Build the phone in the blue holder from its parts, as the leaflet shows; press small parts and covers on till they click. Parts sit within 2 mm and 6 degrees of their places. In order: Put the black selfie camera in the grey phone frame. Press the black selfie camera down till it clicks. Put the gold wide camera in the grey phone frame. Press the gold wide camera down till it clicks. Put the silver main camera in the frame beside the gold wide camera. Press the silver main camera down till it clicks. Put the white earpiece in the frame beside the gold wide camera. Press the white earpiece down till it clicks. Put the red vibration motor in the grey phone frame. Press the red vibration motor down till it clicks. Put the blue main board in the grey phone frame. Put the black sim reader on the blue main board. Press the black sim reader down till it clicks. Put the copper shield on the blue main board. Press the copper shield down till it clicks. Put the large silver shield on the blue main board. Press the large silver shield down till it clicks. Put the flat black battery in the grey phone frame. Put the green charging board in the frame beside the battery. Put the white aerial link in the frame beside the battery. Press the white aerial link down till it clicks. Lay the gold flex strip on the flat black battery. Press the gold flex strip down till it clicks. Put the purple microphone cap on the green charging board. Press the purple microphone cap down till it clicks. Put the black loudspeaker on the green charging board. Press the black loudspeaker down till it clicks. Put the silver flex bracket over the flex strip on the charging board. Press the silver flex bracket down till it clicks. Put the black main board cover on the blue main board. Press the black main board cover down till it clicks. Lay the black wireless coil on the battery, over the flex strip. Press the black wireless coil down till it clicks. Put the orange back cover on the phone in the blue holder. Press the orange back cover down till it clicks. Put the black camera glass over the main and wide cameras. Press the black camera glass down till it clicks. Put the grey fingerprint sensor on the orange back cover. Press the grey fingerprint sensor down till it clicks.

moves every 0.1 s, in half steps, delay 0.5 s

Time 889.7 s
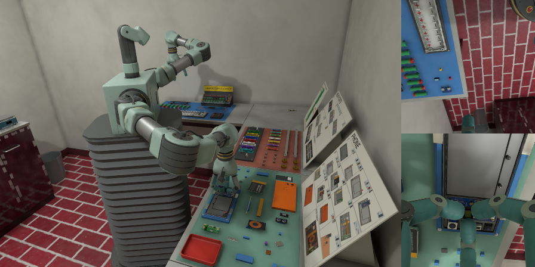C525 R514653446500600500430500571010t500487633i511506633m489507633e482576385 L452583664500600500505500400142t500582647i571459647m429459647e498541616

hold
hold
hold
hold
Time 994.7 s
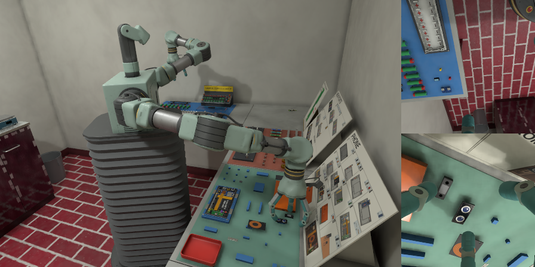C525 R566656410494599488460487409076t500454647i540522646m460523646e504572406 L452583664500600500505500400142t500582647i571459647m429459647e498541616

hold
R496496496
R498494502
R500490506
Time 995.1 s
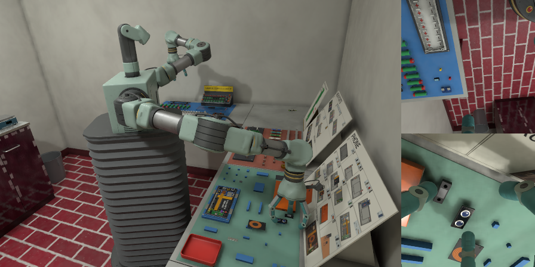C525 R566657410495599488460487409076t500454647i540522646m460523646e503573406 L452583664500600500505500400142t500582647i571459647m429459647e498541616

R503484512
R503476514
R505470520
R508466522
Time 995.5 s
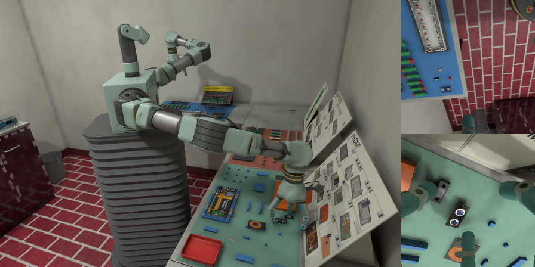C525 R565657408495599488460487409076t500454647i540522646m460523646e503573405 L452583664500600500505500400142t500582647i571459647m429459647e498541616

R505474520
hold
hold
hold
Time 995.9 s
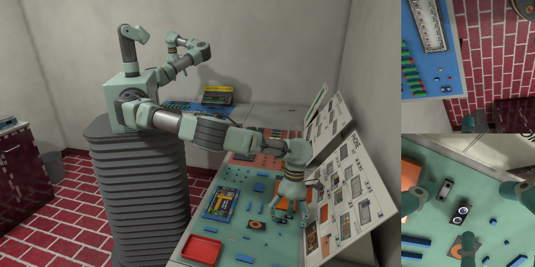C525 R566655409495599488460487409076t500454647i540522646m460523646e503572405 L452583664500600500505500400142t500582647i571459647m429459647e498541616

hold
hold
R494488498
R490482497
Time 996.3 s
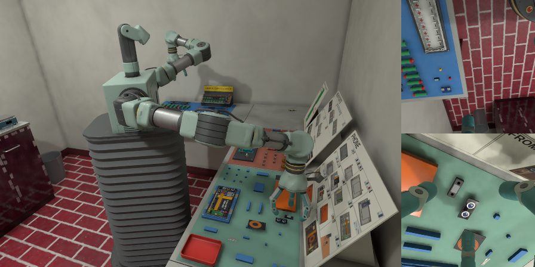C525 R567651413495599488460487409076t500454647i540522646m460523646e504570407 L452583664500600500505500400142t500582647i571459647m429459647e498541616

R477484490
R467496482
R469510484
R481518489
R492516499
R498508500
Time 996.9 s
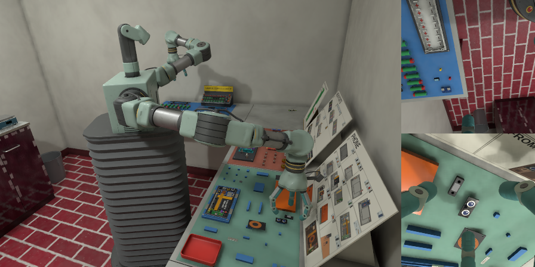C525 R567650413495599488460487409076t500454647i540522646m460523646e504569406 L452583664500600500505500400142t500582647i571459647m429459647e498541616

hold
hold
hold
hold
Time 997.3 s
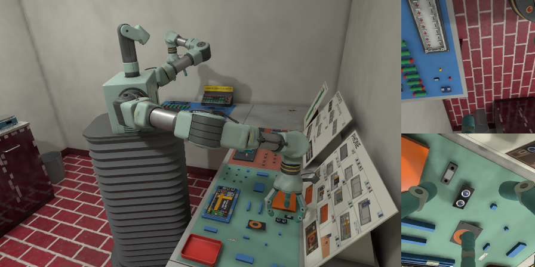C525 R562651410495599488460487409076t500454647i540522646m460523646e500569402 L452583664500600500505500400142t500582647i571459647m429459647e498541616

hold
R498508500
R498516500
R496522500
R498520500
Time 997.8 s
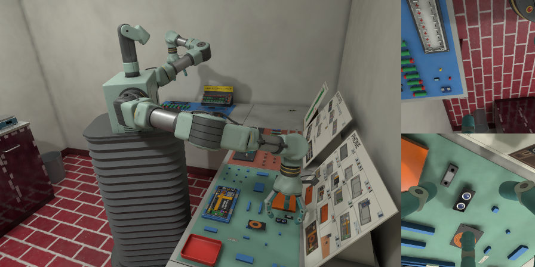C525 R562652410495599488460487409076t500454647i540522646m460523646e501569402 L452583664500600500505500400142t500582647i571459647m429459647e498541616

R498514500
R498510500
R496504494
R493500490
R491498485
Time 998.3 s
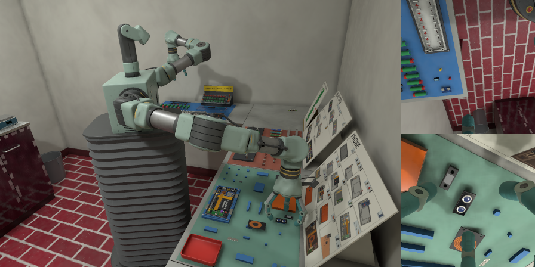C525 R562655410494599488460487409076t500454647i540522646m460523646e501571403 L452583664500600500505500400142t500582647i571459647m429459647e498541616

R491498485
R491498485
R491496485
hold
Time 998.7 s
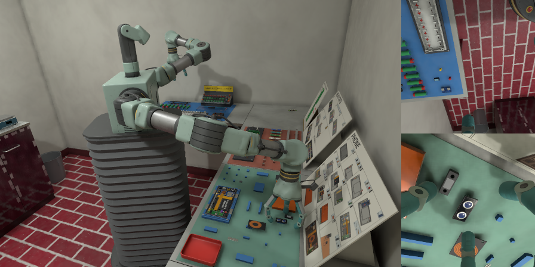C525 R562657410494599488460487409076t500454647i540522646m460523646e501572403 L452583664500600500505500400142t500582647i571459647m429459647e498541616

hold
R498494502
R501492508
R503484512
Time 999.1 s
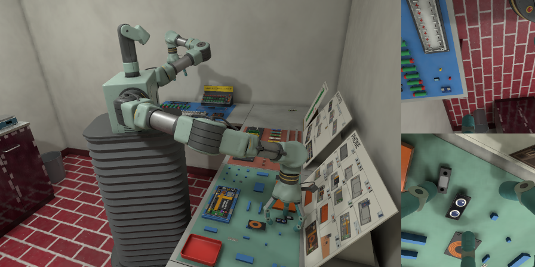C525 R561657408495599488460487409076t500454647i540522646m460523646e500572401 L452583664500600500505500400142t500582647i571459647m429459647e498541616

R505478514
R505470520
R506468522
R505474518
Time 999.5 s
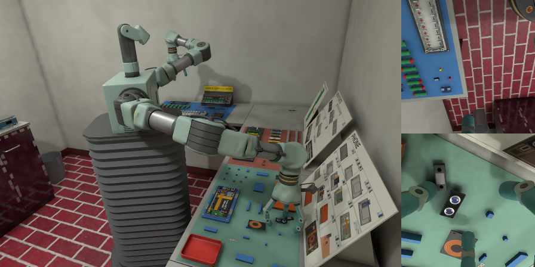C525 R561657406495599488460487409076t500454647i540522646m460523646e499572401 L452583664500600500505500400142t500582647i571459647m429459647e498541616

R503484510
hold
hold
hold
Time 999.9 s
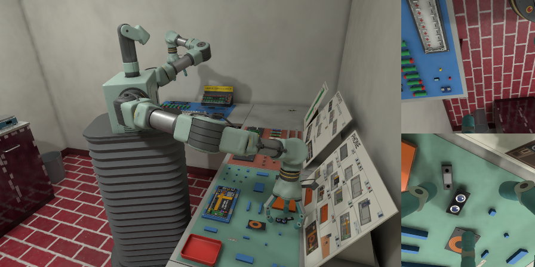C525 R562654409495599488460487409076t500454647i540522646m460523646e500571401 L452583664500600500505500400142t500582647i571459647m429459647e498541616

R496492500t500504497i496498498m504498498
R498486500500502500500t500509492i490495489m510494489
R504482504502518496500t500512488i488494487m512493487
R513484509506538494500t500512489i490495489m510494489
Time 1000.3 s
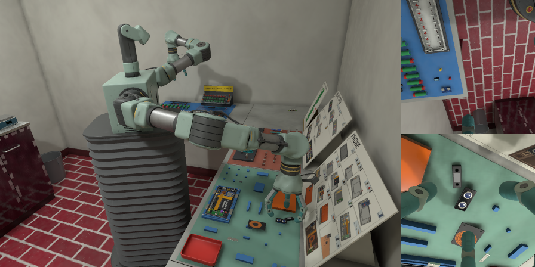C525 R563651411495599488460487409076t500454647i540522646m460523646e501569402 L452583664500600500505500400142t500582647i571459647m429459647e498541616

R521488517511558489500t500509493i491495495m509495495
R525496520513568489500i491495498m509495498
R519508517513568489500i495497500m505497500
R511516511513560491500t500503500i496497500m504497500
R504518504510540493500t500506500i497498500
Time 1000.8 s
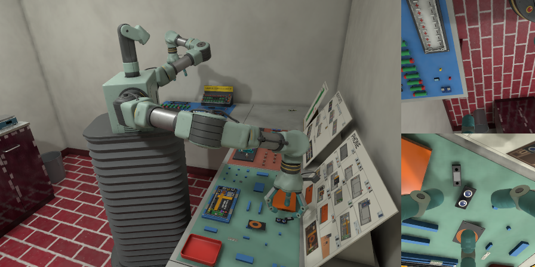C525 R563650411495599488455487411051t500465637i529517636m471517635e501568402 L452583664500600500505500400142t500582647i571459647m429459647e498541616

R500516500t500504500i500499500m501500500
Rt500503499i497498498m503499498
Rt500502500i499500500m501500500
Rt500501499i497499499m502498499
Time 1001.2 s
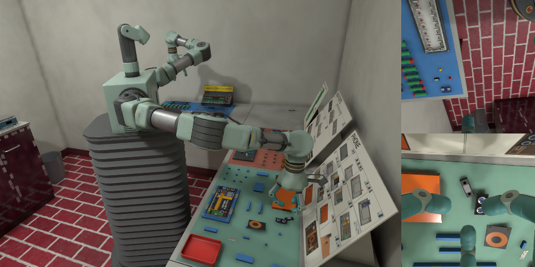C525 R567650415498600497425497434034t500472632i520512633m480512633e502570403 L452583664500600500505500400142t500582647i571459647m429459647e498541616

Rt500503498i494497497m505497497
R496498500t500501500i499499500m501499500
R496500500i502501501m498501501
R496516500
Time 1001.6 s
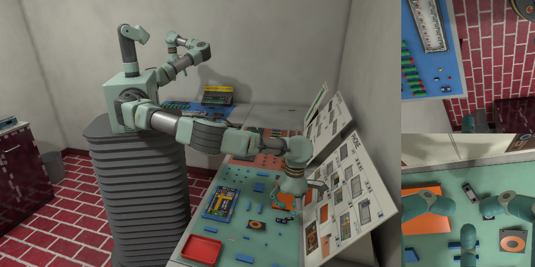C525 R568653415500600500417500444027t500477632i518510632m482511632e501573403 L452583664500600500505500400142t500582647i571459647m429459647e498541616

R496532500t500500501
R498542500500498500500
R498540500
R498530502
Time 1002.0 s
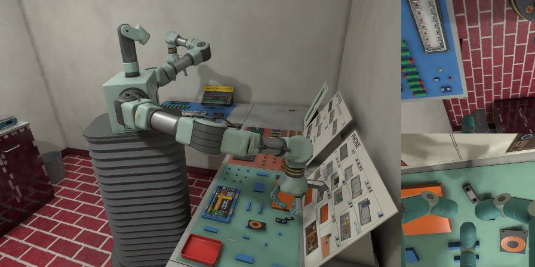C525 R568653415500600500417500444021t500479631i515509631m485509631e501573403 L452583664500600500505500400142t500582647i571459647m429459647e498541616

R496522500
hold
hold
hold
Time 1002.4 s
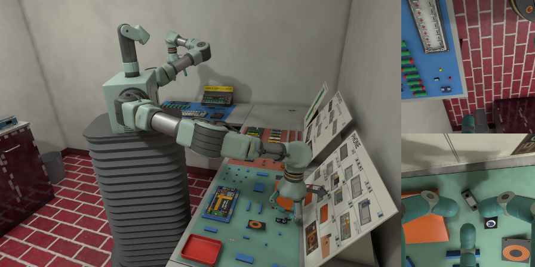C525 R568658415500600500417500444025t500479633i518510632m482510632e501576403 L452583664500600500505500400142t500582647i571459647m429459647e498541616

hold
R498500498
hold
hold
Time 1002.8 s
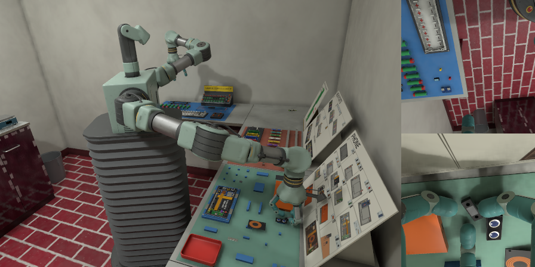C525 R568662415500600500418500443025t500479633i518510632m482510632e502579404 L452583664500600500505500400142t500582647i571459647m429459647e498541616

R496500500
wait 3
Rt500505500i496498500m504498500
hold
Rt500505500
Rt500504500i496498500m504498500
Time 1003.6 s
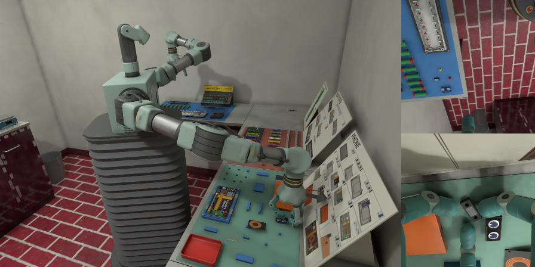C525 R568662415500600501418501443025t500479632i518510632m482510632e502579404 L452583664500600500505500400142t500582647i571459647m429459647e498541616

Rt500504500i496498501m504498501
Rt500504500i496498501
Rt500499500i501500500m504498500
Ri500500499m505497499
Rm506497499
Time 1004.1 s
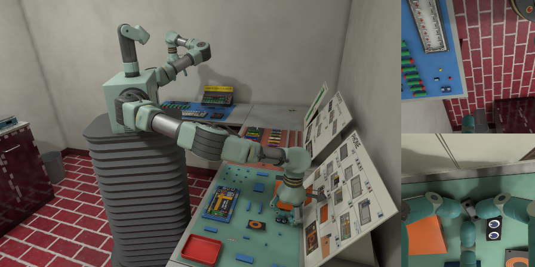C525 R568662415501600501418501443018t500483633i514509632m485509632e502579404 L452583664500600500505500400142t500582647i571459647m429459647e498541616

Rt500501499i498499499m502500498
Rt500502499i497499499m502500498
hold
hold
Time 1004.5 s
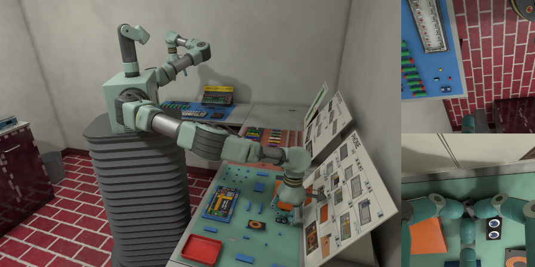C525 R568662415500600501418501443013t500485634i513508634m488507634e502579404 L452583664500600500505500400142t500582647i571459647m429459647e498541616

hold
hold
R498498500
R498496500
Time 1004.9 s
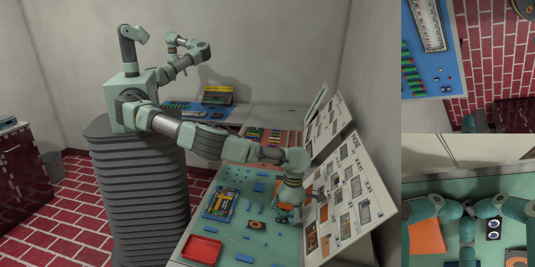C525 R568662415500600500418500443012t500485632i514508633m489505633e502579404 L452583664500600500505500400142t500582647i571459647m429459647e498541616

R498492500
R498490500
R498488500
hold
R498492500
hold
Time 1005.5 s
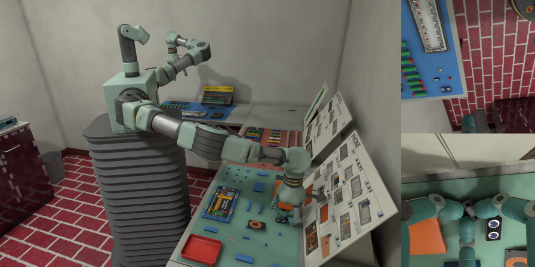C525 R568662415500600500418500443012t500486632i514508633m489505633e502579404 L452583664500600500505500400142t500582647i571459647m429459647e498541616

hold
hold
R496482500
R492468501
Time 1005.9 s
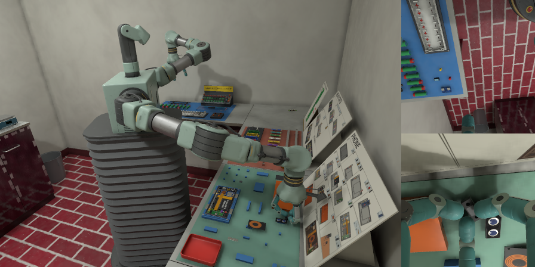C525 R568661415500600500418500443012t500486632i514508633m490504633e502578404 L452583664500600500505500400142t500582647i571459647m429459647e498541616

R472454500500506500500
R448452502500512500500
R416462506500518502500e448464442
R392476508502522502500
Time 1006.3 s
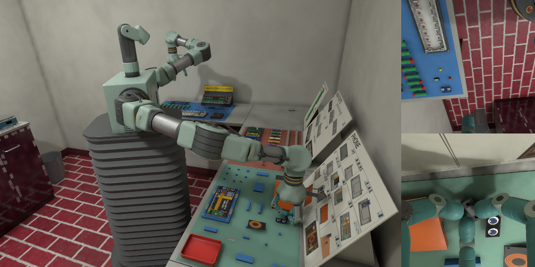C525 R568661415500600500418500443012t500486632i514508633m490504633e502578404 L452583664500600500505500400142t500582647i571459647m429459647e498541616

R378490509502526504500
R372496509502528504500
R372498511500530504500
R372498511500530504500
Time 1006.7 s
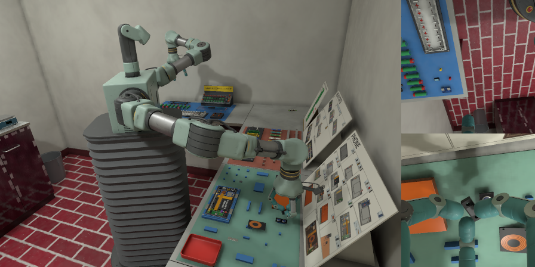C525 R563654415500600500415500447012t500486632i514508633m490504633e498574400 L452583664500600500505500400142t500582647i571459647m429459647e498541616

R374498511500528504500
R376498509500526504500
R384500508500524504500
R400504507500520504500
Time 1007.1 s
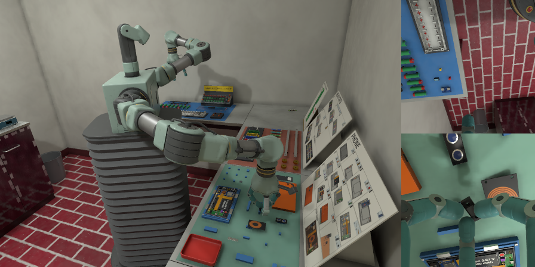C525 R543652417499600501408500460012t500486632i514508633m490504633e485570388 L452583664500600500505500400142t500582647i571459647m429459647e498541616

R432512505
R462520503502506502500
R484518501
hold
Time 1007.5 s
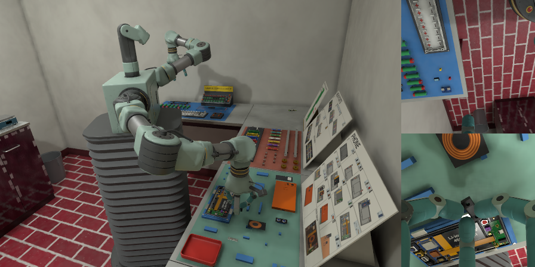C525 R522652419498600501403498476012t500486632i514508633m490504633e471571379 L452583664500600500505500400142t500582647i571459647m429459647e498541616

hold
hold
hold
R498502502496498502500
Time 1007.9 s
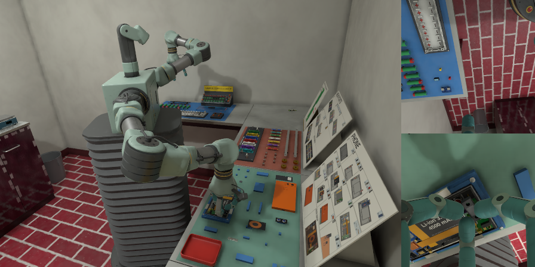C525 R511655420497600502402497483012t500486632i514508633m490504633e462572375 L452583664500600500505500400142t500582647i571459647m429459647e499541616

R500506502490498505500
R500508504490498507500
R500506502492498505500
R498502502496498502500
hold
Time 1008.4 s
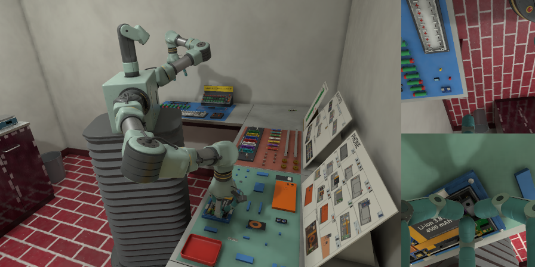C525 R510656420496600502401497483012t500486632i514508633m490504633e462573375 L452583664500600500505500400142t500582647i571459647m429459647e499541616

R496498500
hold
hold
R498502500
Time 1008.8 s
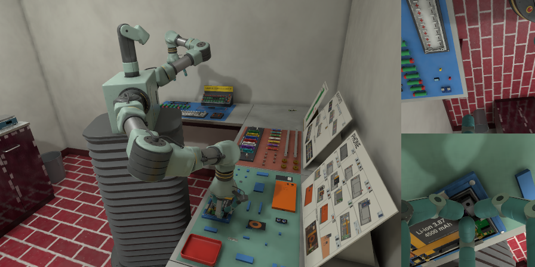C525 R510657420493600498402493482012t500486632i514508633m490504633e466573377 L452583664500600500505500400142t500582647i571459647m429459647e499541616

R498504500
R498502500498500500500
R498500500
Rt500499500i498499498m500502499
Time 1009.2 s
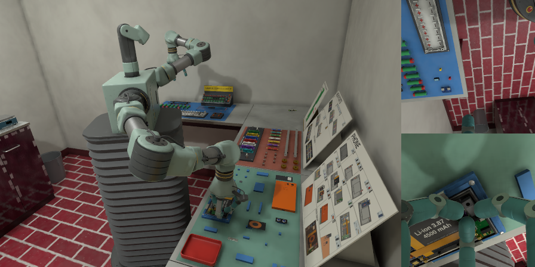C525 R510657420493600497402493482012t500486632i514508633m490504633e466573377 L452583664500600500505500400142t500582647i571459647m429459647e499541616

Rt500497500i501501499m497504500
Rt500495500i502501499m495505500
Rt500496501i503502500m494504501
Ri502501500m494504501
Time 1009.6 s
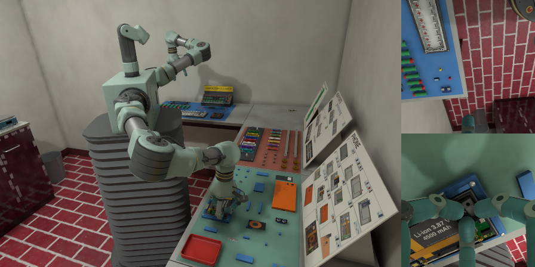C525 R510658420493600496402492482011t500486632i514508633m490504632e467573377 L452583664500600500505500400142t500582647i571459647m429459647e499541616

Rm495503502
hold
Rm496502502
hold
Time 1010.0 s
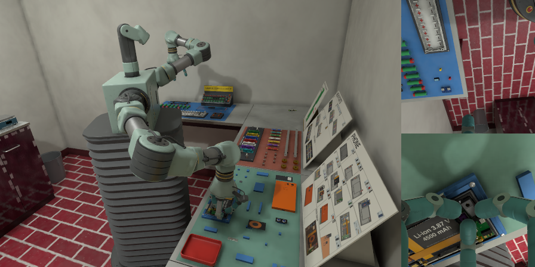C525 R510658420493600496402492482017t500483632i515508632m487507631e467573377 L452583664500600500505500400142t500582647i571459647m429459647e499541616

Rm496502503
hold
R498498500
R498492500
R498488500500500498500t500505500i497498500m501499502
R496488498502500496500i496498501m503498501
Rt500505500i496498500m505497499
R498494496504500494500t500505500i495498500m506497499
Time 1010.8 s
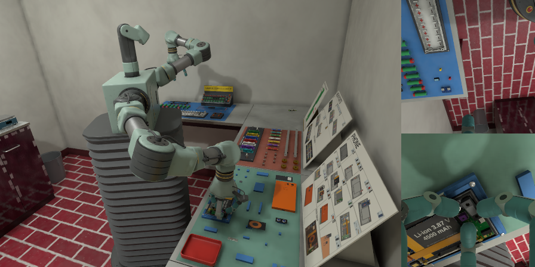C525 R510658420493600496402492482022t500481633i516509632m484510632e467573377 L452583664500600500505500400142t500582647i571459647m429459647e499541616

R498496496504500494500i495497499m505497499
R498496494504500494500t500505500m505497500
R496498496504500494500t500505500i496497500m505497500
R496498496504500494500t500505500i496498501m504497500
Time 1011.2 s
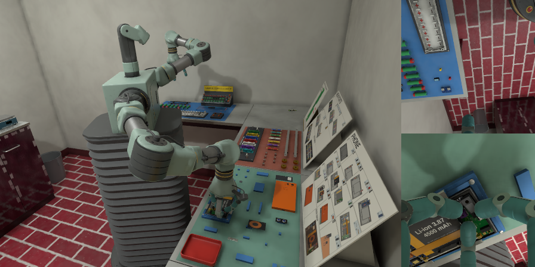C525 R510657420494600497402493482016t500485633i514508633m484509634e466573377 L452583664500600500505500400142t500582647i571459647m429459647e499541616

R496500496t500504499i496498500m505497499
R498502496502500496500t500502499i498499499m502499499
R498508498t500504498i496497497m504497497
R498512500
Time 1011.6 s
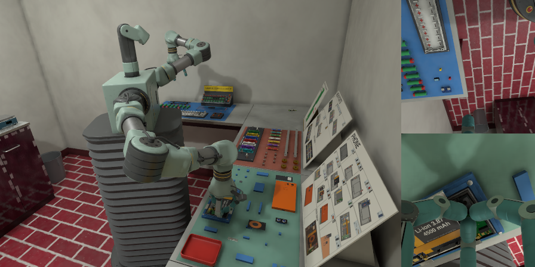C525 R510656419497600498402497482004t500491633i509505632m490506633e463573376 L452583664500600500505500400142t500582647i571459647m429459647e499541616

R498514500t500504497
R498516500t500504497i495497496m505497496
R498518500t500506496i492495494m508495494
R498520500t500507496
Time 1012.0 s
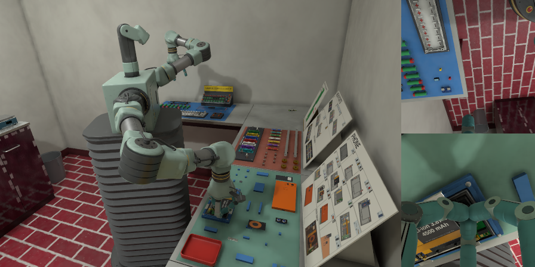C525 R510657419500600500402500482000t500493634i507504634m493504634e461573375 L452583664500600500505500400142t500582647i571459647m429459647e499541616

R496518500
hold
hold
R494508498
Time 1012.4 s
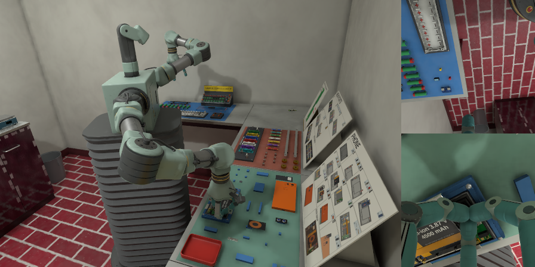C525 R510658419501600500402501482000t500494633i507505633m493505633e461574375 L451583664500600500505500400142t500582647i571459647m429459647e499541616

R494500498
R494492498
R494484500
R496474500
R496468500
R498466500
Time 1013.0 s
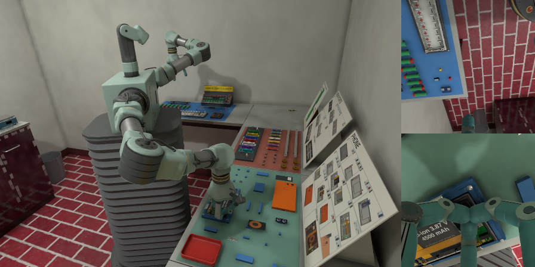C525 R510658419501600500402501482000t500495632i506505632m494504631e461574375 L452583664500600500505500400142t500582647i571459647m429459647e499541616

R498468500
hold
R498488500
R498496500
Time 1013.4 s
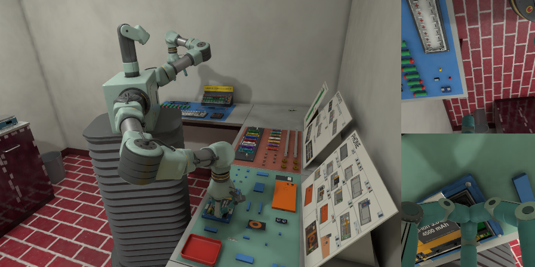C525 R510656419500600500402500482000t500495632i506505633m494504632e460573375 L452583664500600500505500400142t500582647i571459647m429459647e499541616

Rt500502499i497497498m503497499
Ri497498498m502498499
R500498498500498500500t500501499i497498498
R501498486500486500500t500499499i500499498m500500499
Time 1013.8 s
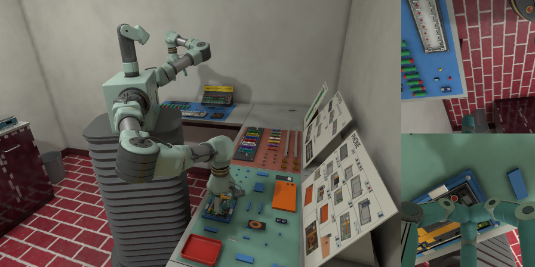C525 R510651419500600500402500482000t500495632i506505633m494504632e459572374 L452583664500600500505500400142t500582647i571459647m429459647e499541616

R506500468500472500500t500493500i505502499m495503500
R510500437500458500500t500489500i508504499m492505500
R516502415500450500500
R517508401500450500500m495503500
R517514403500456500500
R513524427500470500500m499500500
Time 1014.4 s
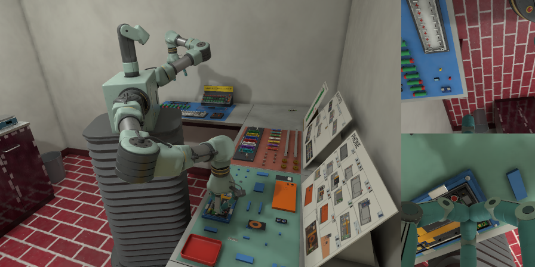C525 R510651418500600500402500480000t500493633i507505633m493504633e459572374 L452583664500600500505500400142t500582647i571459647m429459647e499541616

R507530459
R501524486
Rt500501500
R498500500
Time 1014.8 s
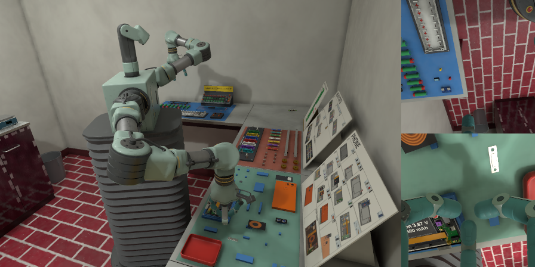C525 R513652406500600500411500455018t500483633i514508632m486509633e454572373 L452583664500600500505500400142t500582647i571459647m429459647e499541616

hold
hold
R498508500500496500500e512496501
R498520500500492500500e514498503
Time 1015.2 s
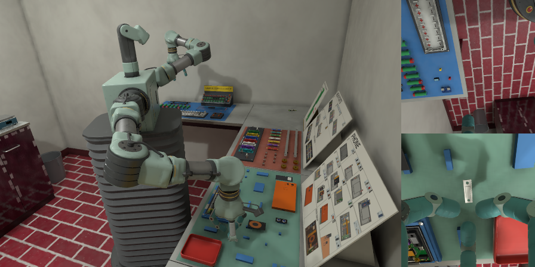C525 R514657396500600501417500443019t500482633i515509632m485509633e453573372 L452583663500600500505500400142t500582647i571459647m429459647e499541616

R500528500500490500500e516502505
R500526502500490498500e514504503
R498520502
R498512500500496500500
